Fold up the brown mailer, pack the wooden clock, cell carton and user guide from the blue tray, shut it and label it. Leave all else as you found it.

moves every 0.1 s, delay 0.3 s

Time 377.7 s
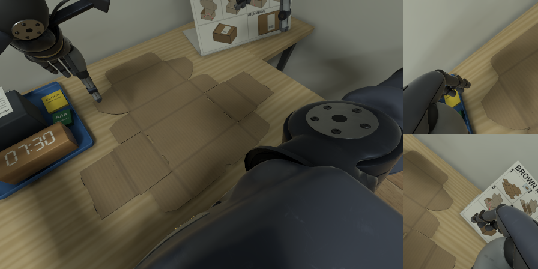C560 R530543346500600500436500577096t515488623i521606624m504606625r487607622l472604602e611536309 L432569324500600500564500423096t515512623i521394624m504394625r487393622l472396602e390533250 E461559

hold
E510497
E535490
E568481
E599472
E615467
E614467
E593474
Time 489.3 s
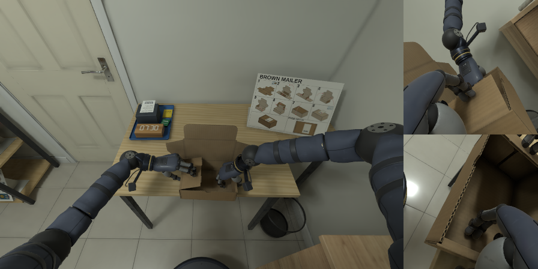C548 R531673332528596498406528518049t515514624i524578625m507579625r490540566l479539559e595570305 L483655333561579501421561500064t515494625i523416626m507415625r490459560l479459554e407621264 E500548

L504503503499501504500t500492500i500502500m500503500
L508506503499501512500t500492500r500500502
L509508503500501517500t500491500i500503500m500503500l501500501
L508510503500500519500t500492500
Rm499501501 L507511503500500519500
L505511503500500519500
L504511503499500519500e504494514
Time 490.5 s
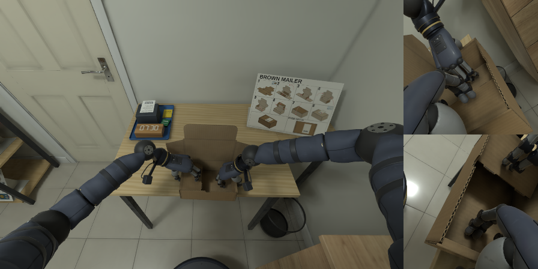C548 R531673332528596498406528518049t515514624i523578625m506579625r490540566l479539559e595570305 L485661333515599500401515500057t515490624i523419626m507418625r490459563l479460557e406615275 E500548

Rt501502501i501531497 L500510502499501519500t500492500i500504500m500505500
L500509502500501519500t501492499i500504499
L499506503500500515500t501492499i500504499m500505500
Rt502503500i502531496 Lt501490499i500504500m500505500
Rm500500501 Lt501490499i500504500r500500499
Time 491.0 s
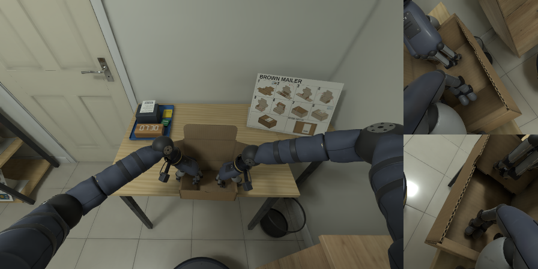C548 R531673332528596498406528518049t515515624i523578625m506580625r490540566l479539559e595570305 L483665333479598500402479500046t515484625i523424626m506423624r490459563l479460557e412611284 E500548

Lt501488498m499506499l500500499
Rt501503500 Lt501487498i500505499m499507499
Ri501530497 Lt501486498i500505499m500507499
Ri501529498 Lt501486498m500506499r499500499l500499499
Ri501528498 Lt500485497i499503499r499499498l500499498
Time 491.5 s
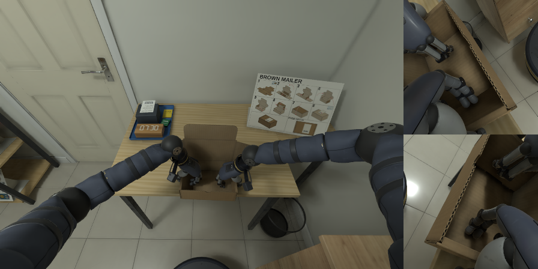C548 R531673332528596498406528518050t516514625i524579624m506580625r490540566l479539559e596570304 L483666333467594500406467500037t515480624i523429625m506427625r491459562l479460556e415610287 E500548

Ri501527498 Lt500484497
Rt500503500 Lt501483496i499503499m500504498
Ri501527498 L503503502500501505500t501483496m500505498
Ri501526498m500502500 L503505502500501513500t501482496i500503500
Rt500503500 L503505503499500516500t501480495i500506499m500507499
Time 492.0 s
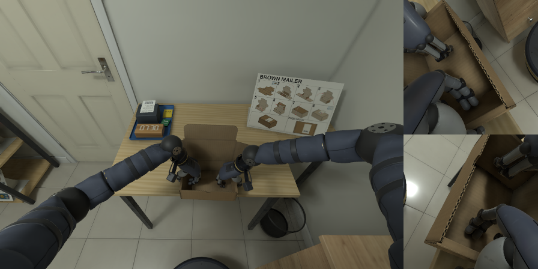C548 R531673332527596498406527518050t516514625i524579624m506579626r490540566l479539559e596570304 L482666333467594500406467500030t515477624i523434624m506432624r490458560l478459554e415610287 E500548

L503504502499500514500t501480495
Ri501525499 L501504501502502511500t501476494
Rt500503500 L499503500506504507500t501473493i500506499
Ri501524499 L498502500508505504500t501472492i499508498m499508498r500500499
L498502500509506501500t502472492i499509498m499510497
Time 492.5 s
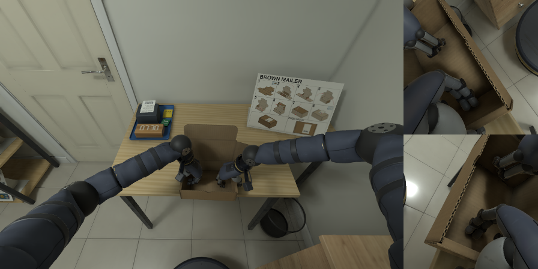C548 R531673332527596498406527518050t515514624i524579624m506579625r490540566l479539559e596570304 L482666333451587501413451500030t516479624i523435624m507433623r490458560l478459554e421609291 E500548

L497502500509506498500t504473492i499511497m499512496
Ri501524499 L497501500510505495500i498513496
L497501500511505493500
L499501499511505491500t505475492i498516496m499513496r500499499l500500499
L499501499511505490500t505474491i498515496m499512496
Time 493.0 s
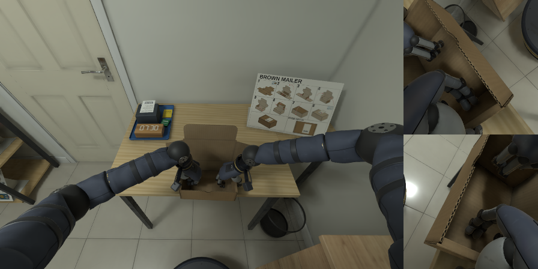C548 R531673332527596498405527518050t515514624i524579625m506580625r490540566l479539559e596570304 L480666333457588519410456501024t513472623i524433624m506433624r490458559l478459554e412609286 E500548

Ri501523499 L500501499511504489500t506472489i498515495m499511496
L500501500508503489500t506470488i498516495m500511497r500500499
L501500501503501489500t506468487i498515495m500510497
L501501501500501491500t507468486i498515495m500510497l501499499
L503501501t507466485i498515494m500510496
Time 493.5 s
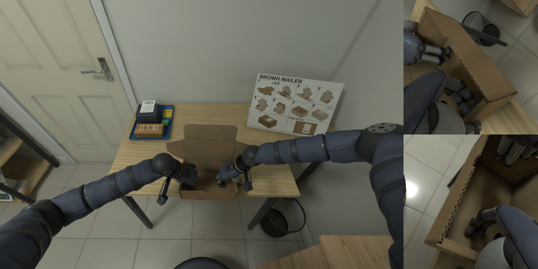C548 R531673332527596498405527518050t515514624i524579625m506580625r490540566l479539559e596570304 L480665332474589538404472500013t513469623i522440623m505441622r490458558l478459553e402610278 E500548

Lt507466483i499513494m500509496
Ri501522500 Lt507465483i499515494m499510496r500499499
Lt507464481m499510495
L504503500499500495500t506469485i498511495m499507496r500499499l500500499
L502503500499501490500t505476490i498507497m500503499r500500498e490497493
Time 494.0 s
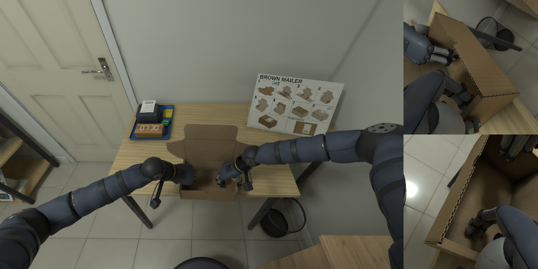C548 R531673332527596498405527518050t515514624i524578625m506580625r490540566l479539559e596570304 L480665333484590541402482500004t514465623i522446623m507446622r490458558l479459552e398610274 E500548

Rt501504501i501523499 L500504500499501486500t504482494i498504498m499500500
Rm500500501 L499504501499501485500t504486496i499503499m500499501
Rt501505501i501524499 L499505501499501485500t504489497i500502499m500498501
L499505501499500485500t505492498i500501500
Rt501506500m500499500 L499507502498500489500t505493499
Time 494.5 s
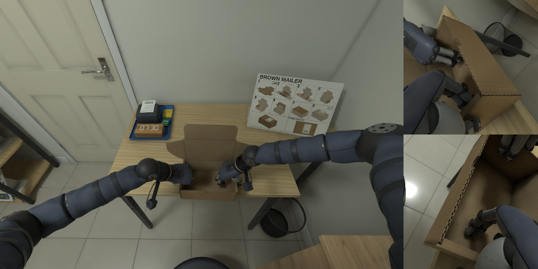C548 R531673332527596498405526518050t515513624i524578625m506580625r490540566l479539559e596570304 L479664333494591541400494500005t514465623i523446623m506445623r490457556l478458551e395609271 E500548

L500510503496500495500t505494499m500499500
L501511503494501498500t504495499i500501500
Rt501505500i501524499 L501511503493501499500t503496499r500500501
L501511503493501499500t502497499i500500499m500501499l500500501e505499508
Ri501524498 L500513503493501500500i500499500e505499508
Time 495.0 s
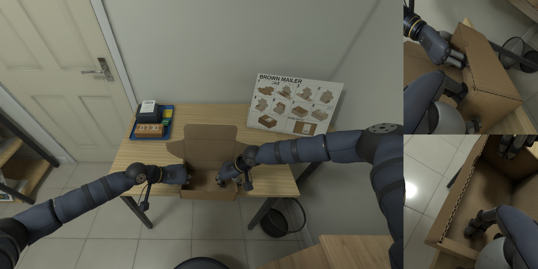C548 R531673332526596498405526518049t515514625i524578625m506580626r490540566l479539559e596570304 L479666333513592538401514500007t515465624i523445624m506442625r490457556l478458551e391607268 E500548

L500517504493501500500r500500502
Rt501503500i501524498 L500519504492501501500t501495499i500498501
Ri501524498 L499520504493501501500r500501503l501501501
Rt501502500 Lt501494499m500500501
L497520503495500501500r500501504
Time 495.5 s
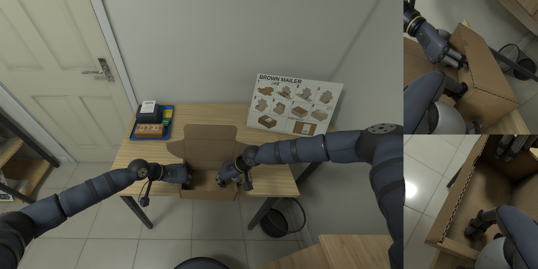C548 R531673333527596498405526519048t515516625i523579625m506580626r490540566l479539559e596571305 L479668333515594530401515501010t515468624i523444624m506443624r490457555l478458552e392607272 E500548

Rt502501500 Ll500500501
hold
Rt502501500i502524499
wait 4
Ri503525498
hold
hold
Rt501501500
hold
hold
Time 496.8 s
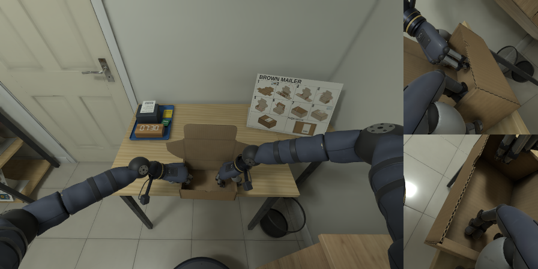C548 R531673333527596498405527519049t515515624i524579625m506579626r490540566l479539559e595571306 L479668334514595528401515501011t515469624i523443625m506443625r490457554l478459553e393607273 E500548

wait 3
R502515499 L498516503
R502513499 L498512503
R502510500 L498508503
R502508501 L499505504
R505508507 L503504510
R508508514500499497500i502523498 L507504515498499499500
R510509520500498497500t499500500 L509505519498498499500
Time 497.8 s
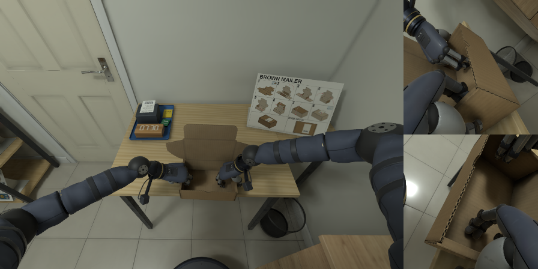C548 R531673332528596497406528518050t516515624i524581625m506579626r490540566l479539559e596570304 L479667332514596526401514501010t515468624i523443625m506443625r490457556l478459553e392606272 E500548

R512510522t499499500i499519498e493503503 L512505519
R513510522500499498500i498516498 L513505518498499500500t500493498
R514511523i497514499 L513505518499499500500
R514511522i496512499 L514505518
R513511521501500497500i496510499 L513505517499499500500
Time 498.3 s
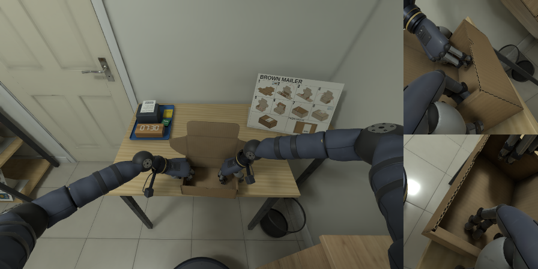C548 R535672338529596498405529515053t515515624i527587625m506579626r490540566l479539559e596571305 L483667339513596525401514499013t515470625i523443625m506443625r490458557l478459553e399607277 E500548

R510511515i495509500r500500501 L509505511
Ri495507500
Ri495506500
Ri496505500
Ri496504500
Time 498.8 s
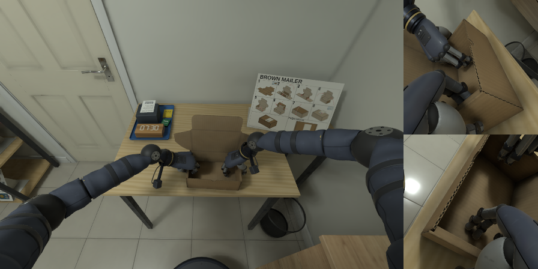C548 R538672346528596498405528514053t515514624i525586626m506579626r490540566l479539559e595573304 L487668345512596525401514497013t515471625i523443625m506443625r490458557l478459553e403608281 E500548

Ri497503500r500500499
Ri497503500
R506510503t500503500i499504500m500498500 B502500500
R506510503t501513499i500496500m500494499r500501498l500500499 L502505502 B504500500
Rt501522496i500491499m500489497r500500497l500500497 B505500500
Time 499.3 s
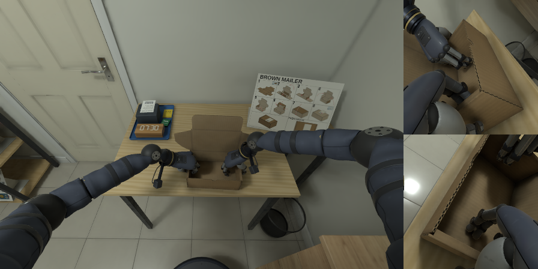C548 R538672346528596498405528514052t515514624i523584626m506579626r490540566l479539559e595573304 L487667346513596525401514497013t515470625i523443625m506443625r490458557l478459553e404608281 E500548

Rr500500497 B505500500
Rt500507499i500496500m500498499r500500497 B507500500
Rt499497501i500503501m500503501r500500497l501501498 B508500500
Rt499494502i500505501m500505502r500500497l501501498 B509500500
Rt499494501i500507500m500505501l501501498 B509500500
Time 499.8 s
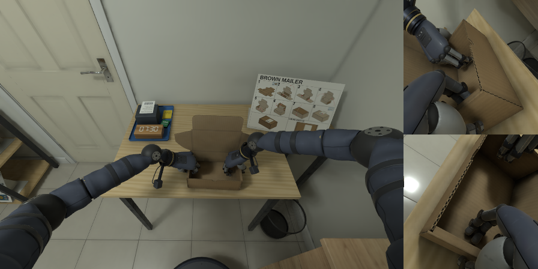C548 R539673346529596499405529515029t517529622i523576625m506569623r490541563l479540556e595573304 L487667345512596525401514497012t516470624i523443625m506443625r490458558l478459553e403608281 E500548

Rt499495501r500501497l500500498 B510500501
Rt499497500i500509500m500503500r500501498l500500499 B510500501
Rt499498500i500509501r500501500l500500501 B511500500
Rt499498500r500500502l500499502 B511500500
Rr500499503l500499503 B511500500
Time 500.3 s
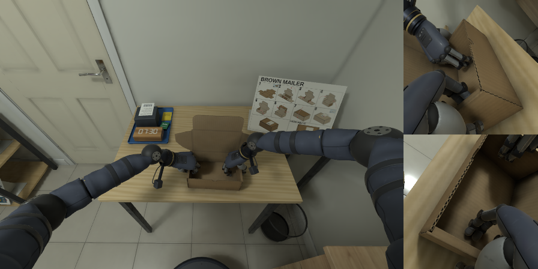C548 R539673346530595499406530515042t516519624i523576624m506576624r490541559l479541553e594573304 L487667345513596525401514497012t516470624i523443625m506443625r490457558l478459553e403608281 E500548

Ri500510501 B510500500
Rm500501500r500499502 B510500500
Rr500500502l501500501 L500505503 B509500500
Rt500499500 B509500500
R501506503500500499500l500500501 B508500500
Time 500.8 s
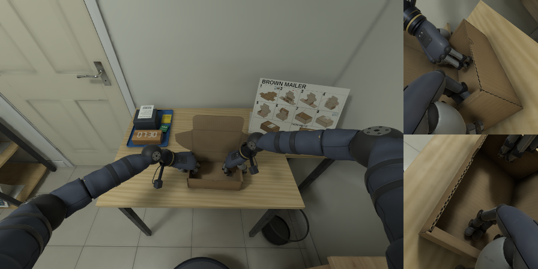C548 R539673346530595499406530514045t515516624i524575624m506577625r490541562l478540556e594573304 L487667345513596525401514497012t516470624i523443625m506443625r490457558l478459553e403608281 E500548

Rl500500501 B507500500
B506500500
Rr500500501 B505500500
hold
B502500500
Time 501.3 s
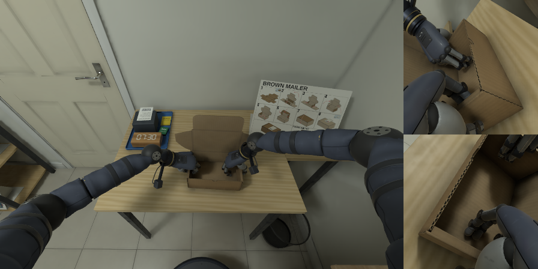C548 R539673346530595499406530514047t515515624i524575624m506578625r490541564l479539558e594573304 L487667345512596525401514497012t516470624i523443625m506443625r490457558l478459553e403608281 E500548

hold
B509500500
B522500500
R501507504 B537500500
B548500500
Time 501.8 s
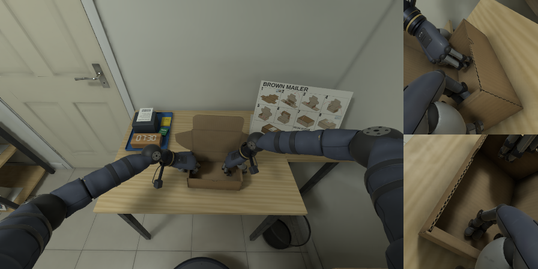C548 R539673347530595499406530514047t515515624i524576624m506578625r490541565l479539558e594573305 L487667346512596525401513497012t516470624i523443625m506443625r490457558l478459553e403608282 E500548

B555500500
B557500501
B553500501
B545500500
B533500500
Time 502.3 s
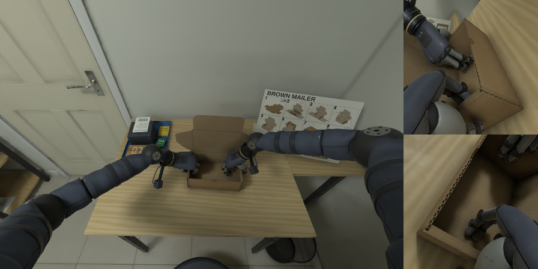C548 R539673346530595499406530514047t515514624i524576624m506578625r490541565l479539558e594573304 L487667345513596525401514497012t516470624i523443625m506443625r490457558l478459553e403608281 E500548

B518500500
hold
hold
hold
hold
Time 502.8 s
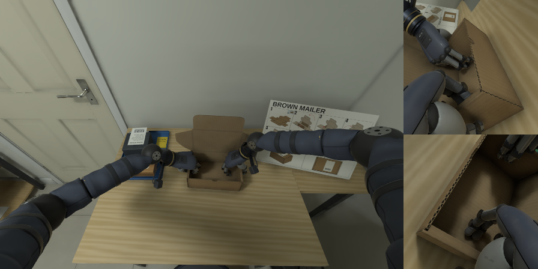C549 R539673346529596499405529514048t515514624i523576624m506578625r490541565l479539558e595573303 L487667345513596525401514497012t516470624i523443625m506443625r490457558l478459553e403608280 E500548

R500501502500500500500 L500501502500500500500
hold
hold
hold
hold
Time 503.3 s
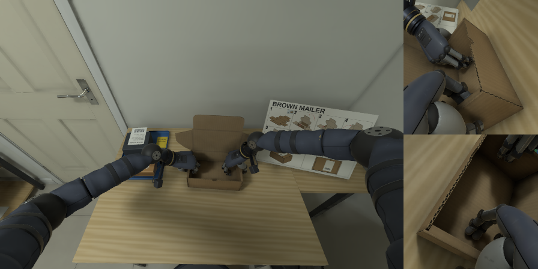C549 R539673346529596499405529514049t515514624i523580625m506578625r490541565l479539558e595573303 L487667345512596525401513497012t516469624i523443625m506443625r490457558l478459553e403608280 E500548

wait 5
R501483500 Lt500495499i500498500m500498500l501500501
R501463501 Lt499507501i501487502m500486502r500501503
R501452502i500495500m500502501r500499501l500500501e513468499 Lt499525502i501469503m500469503r500501504l500500502
R501455499500501500500t500499500i500494500e514470496 L499501501498500500500t499535500i500464501m500465501r500502507l501502504
R504467496504504504500l500500501e522478488 L497497502492503500500i500473498m500473498
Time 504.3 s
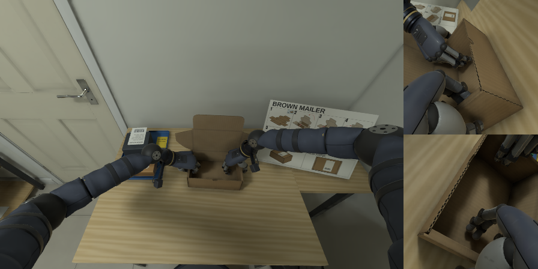C549 R539665346529596499405529514051t515515624i524585625m506578625r490541565l479539558e597568302 L487667345512596525401513497016t516470625i523439625m506439625r490458558l479459554e403608280 E500548

R509480493508508508500 L496490503487507500500r500501506l501501503
R512489491510510511500 L497478503485507501500l500500502
R512492490510511512500 L499467503487504501500m500498500
R513492489510511511500 L496463501491499498500l500500501
R513491489511511511500 L491465500495495493500r500500499
